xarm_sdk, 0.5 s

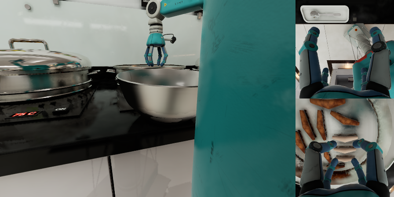R 384 -608 978, 0 0 -100, 0 100 0, 51, tips 0 -32 123, 32 0 123, 0 32 123, -32 0 123. L 419 -1 1174, 0 0 -100, 0 -100 0, 126, tips 0 73 123, 73 0 123, 0 -73 123, -73 0 123. Camera 124 -81 992, 47 -82 -31, -87 -50 0
right.set_servo_cartesian([384.2, -608.3, 977.6, 180.0, -0.1, -179.9])
right.set_gripper_position(345)
right.move_thumb(0.0, -32.4, 122.8)
right.move_index(32.2, 0.0, 123.3)
right.move_middle(0.0, 32.2, 123.3)
right.move_ring(-32.2, 0.0, 123.3)
left.set_servo_cartesian([419.1, -1.0, 1173.7, 180.0, 0.1, 0.0])
left.set_gripper_position(850)
left.move_thumb(0.0, 72.7, 123.1)
left.move_index(72.8, 0.0, 123.1)
left.move_middle(0.0, -72.8, 123.1)
left.move_ring(-72.8, 0.0, 123.1)

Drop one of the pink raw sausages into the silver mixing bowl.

right.set_servo_cartesian([381.5, -608.4, 900.9, 180.0, 0.0, -180.0])
right.set_gripper_position(310)
right.move_thumb(0.0, -28.4, 122.8)
right.move_index(28.2, 0.0, 123.3)
right.move_middle(0.0, 28.2, 123.3)
right.move_ring(-28.2, 0.0, 123.3)
left.set_servo_cartesian([419.2, -1.2, 1173.6, 180.0, 0.1, 0.0])
